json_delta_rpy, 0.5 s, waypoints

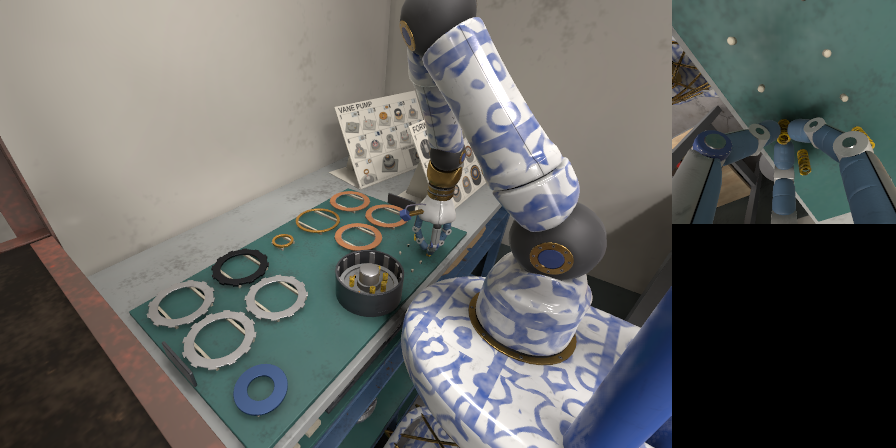R 313 -198 41, 1 0 -100, 53 -84 0, 9, tips 0 -13 147, 11 6 147, -10 6 148. Base. Camera 40 482 562, 55 -63 -54, -76 -65 -1

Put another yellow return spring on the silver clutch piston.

{"arm": {"position": {"x": 0.8, "y": 0.8, "z": 13.3}, "grip": 0.00, "thumb": {"thumb_x": 0.0, "thumb_y": 4.0, "thumb_z": -3.0}, "index": {"index_x": -6.0, "index_y": -3.0, "index_z": -4.0}, "middle": {"middle_x": 6.0, "middle_y": -4.0, "middle_z": -5.0}}, "base": {"forward": -0.1, "left": 0.0, "turn_left": 0.0}}
